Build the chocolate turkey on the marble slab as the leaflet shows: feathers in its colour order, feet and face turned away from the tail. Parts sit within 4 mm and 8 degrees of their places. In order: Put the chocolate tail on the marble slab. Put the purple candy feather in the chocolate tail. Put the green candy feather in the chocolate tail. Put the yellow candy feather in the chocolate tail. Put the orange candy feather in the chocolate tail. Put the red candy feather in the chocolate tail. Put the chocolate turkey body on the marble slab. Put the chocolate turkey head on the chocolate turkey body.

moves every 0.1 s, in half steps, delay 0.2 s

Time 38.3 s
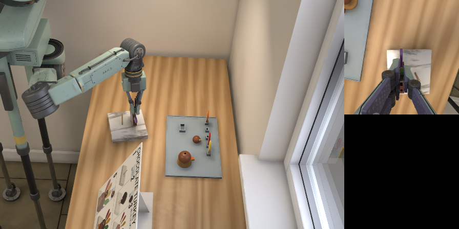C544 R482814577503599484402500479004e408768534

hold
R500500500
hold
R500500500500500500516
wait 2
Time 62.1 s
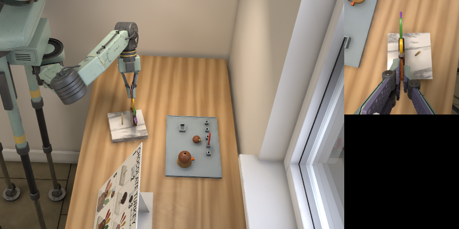C544 R477815599509591459402501480003e431761544

hold
R502514493
R501506497
R500496500
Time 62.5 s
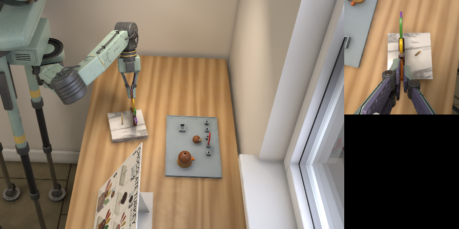C544 R477815599509591459402501480003e431761544

R498486505
R498482507
R498484507500502500500
R501490504
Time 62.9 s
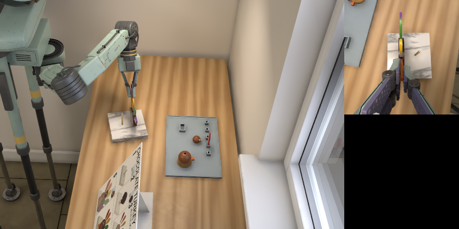C544 R477814600509591459402500480003e431761544

R501496502
hold
hold
hold
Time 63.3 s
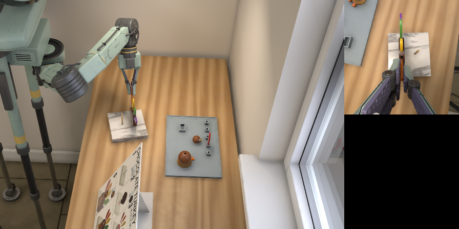C544 R477812600508591459402500481003e431759545

R499502498493500498500
R499502498488500496500
R500500500486498497500
R500500500488498496500
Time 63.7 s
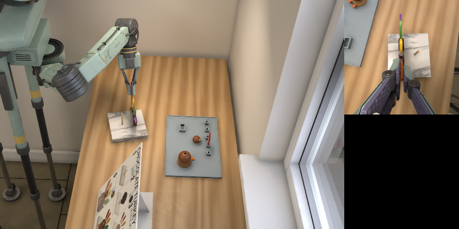C544 R477812600509590456402500481003e432759545

hold
hold
hold
R502502499
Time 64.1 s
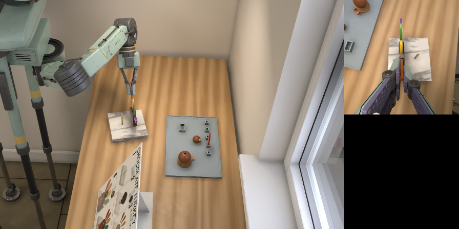C544 R477812600511586450402501480003e433756548

R501504497
R499504498
hold
hold
hold
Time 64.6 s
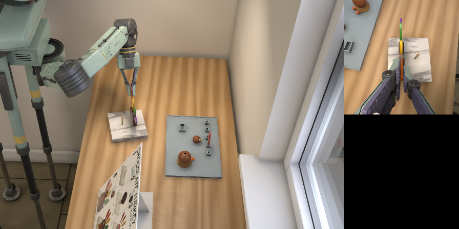C544 R477813600511586451402501480003e433756548

R502502499
R501504497
hold
R500502500
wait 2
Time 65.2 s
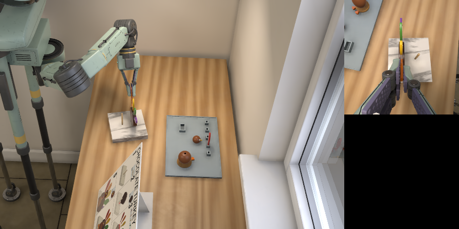C544 R477813600511586451402501480003e433757548

R499502498
R499504498
hold
hold
hold
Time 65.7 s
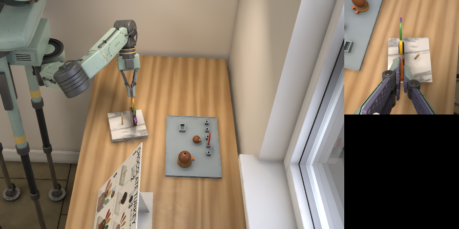C544 R477814599511586451402501480003e433757548

R501502497
R501504497
hold
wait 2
R500502500
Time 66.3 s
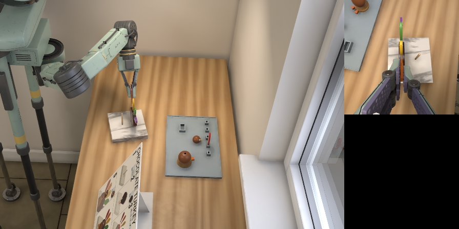C544 R477814599511586451402501480003e433757547

R499504498e494494502
R499504498e494494502
Re498498501
hold
hold
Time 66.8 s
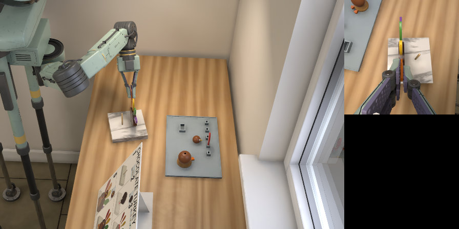C544 R477815599511586451402501480003e432756548

R502502499
R501504497
hold
hold
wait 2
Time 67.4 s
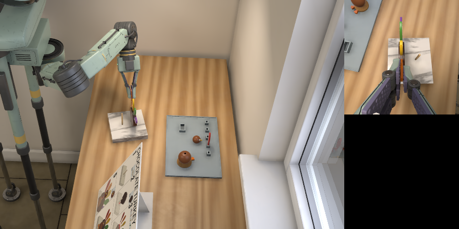C544 R477815599511586450402501480003e432756547

hold
hold
hold
R501500502
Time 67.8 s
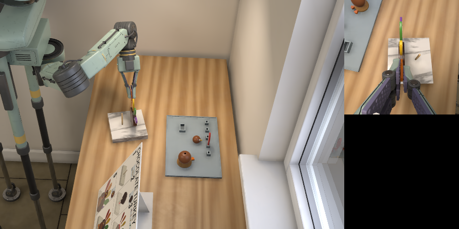C544 R477815599511586450402501480003e432756547

R499496503
R500492504
R499490503
R499494503
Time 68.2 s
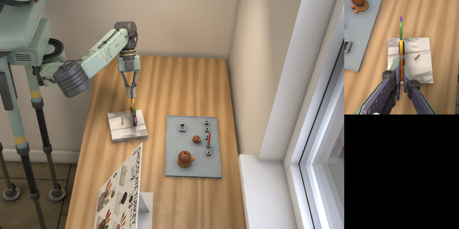C544 R477815599511586451402501480003e433756548

hold
hold
hold
R502504499501498504500
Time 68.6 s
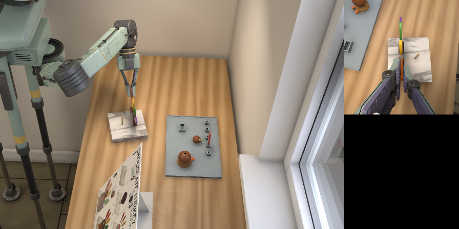C544 R477814600511586451402501480003e432756548

R501508497505494507500
R500512496
R500512494
R500508496
R501504497501500502500
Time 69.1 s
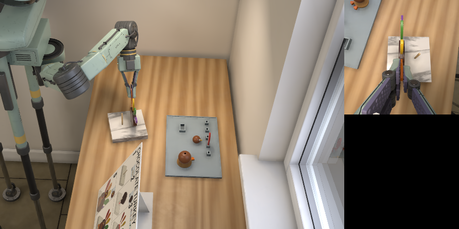C544 R477815599510588453403499478003e432758547

hold
hold
R501508497
R500514496
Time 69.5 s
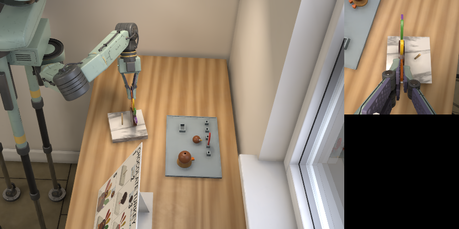C544 R477816598509588453403498478003e432759546

R502516493
R502514493
hold
hold
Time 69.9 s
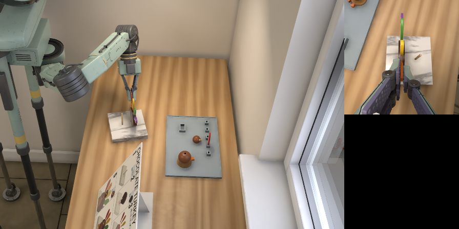C544 R478818598509588453403498478003e432760545

hold
hold
hold
hold
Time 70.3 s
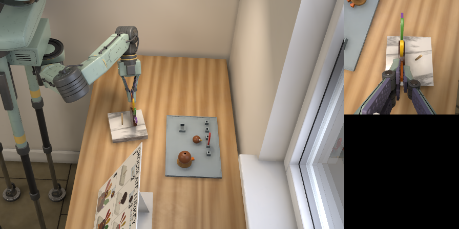C544 R478819597509588453403498478003e432760545

R499496503
R498486507
R498476511
R498472511
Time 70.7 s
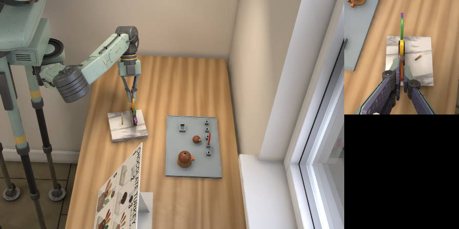C544 R478819597509588453403498478003e432760545

R496472512
R498472511
R498476511
R499482509
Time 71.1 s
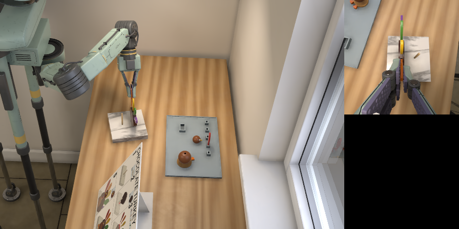C544 R477814600509588453403498478003e433758547

R500490504
R499496503
hold
R500500500
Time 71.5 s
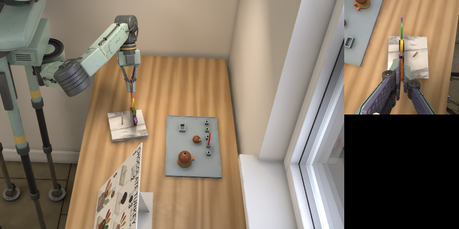C544 R477810602509588453403498478003e433756548

hold
hold
R500500504
R497500510501498502500
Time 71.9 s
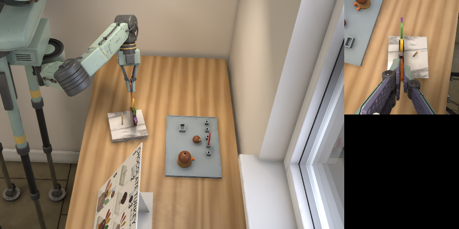C544 R477810602509588453403498478003e433756548

R498502511
R498502511501498502500
hold
hold
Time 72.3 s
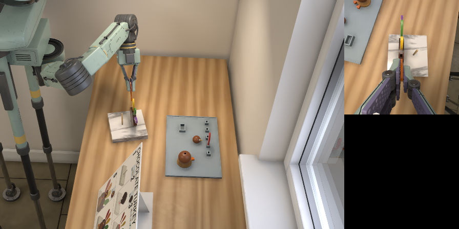C544 R476810603509588453403497477003e434755549

hold
R500500500502502499500
R499500498503504497500
R499500498503504497500
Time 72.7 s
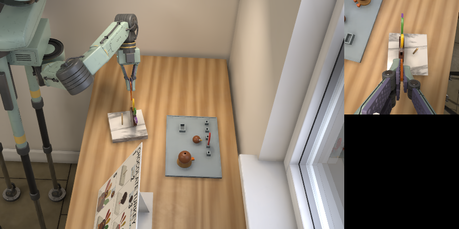C544 R476810604508588454403497476003e435755550

R499502498503504497500
hold
hold
hold
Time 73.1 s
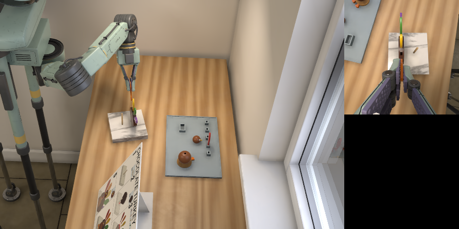C544 R476810604509589455402499479003e434756549

R500502500
R499504498
hold
hold
hold
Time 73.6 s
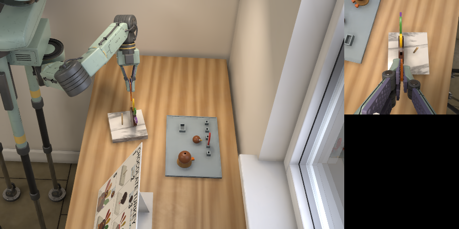C544 R476811603509589455402500479003e434756548

R502502499
R501504497
hold
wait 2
R500502500
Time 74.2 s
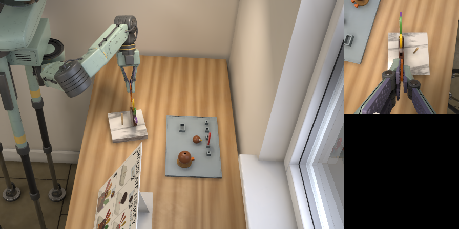C544 R476811603509589455402500479003e433756548

R502504499
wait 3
R499502498
R499504498
R499504498
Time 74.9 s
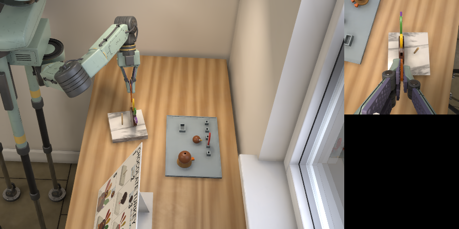C544 R476812603509589455402500479003e434757548

hold
hold
R500502500
R501504497
hold
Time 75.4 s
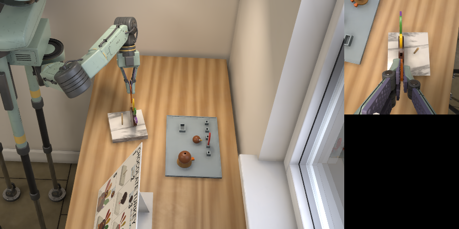C544 R476812603509589455402500479003e433757548

hold
hold
R500502500
R499504498
R499504498
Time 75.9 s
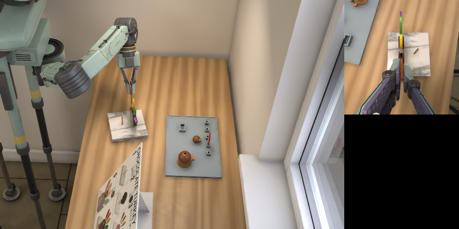C544 R476813602509589455402500479003e433757547

hold
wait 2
R502502499
R502504499
hold
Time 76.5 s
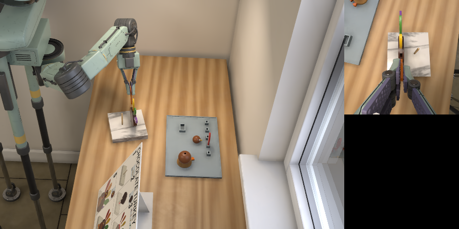C544 R476813602509589455402500479003e433758547

hold
hold
R499502498
R499504498
R499504498
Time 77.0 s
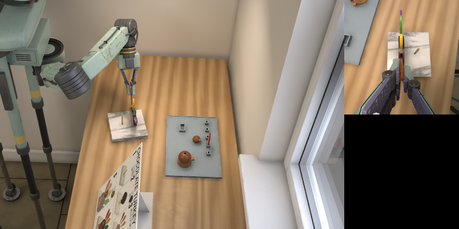C544 R477814602509589455402500479003e433758547

hold
hold
R502502499
R501504497
hold
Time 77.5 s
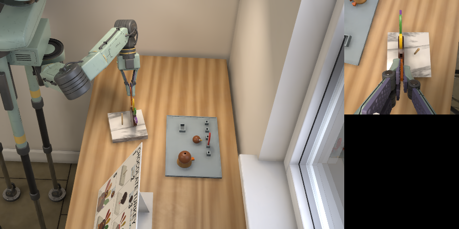C544 R477815602509589455402500479003e433758547

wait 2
R500502500
R500504500
R500504500
hold
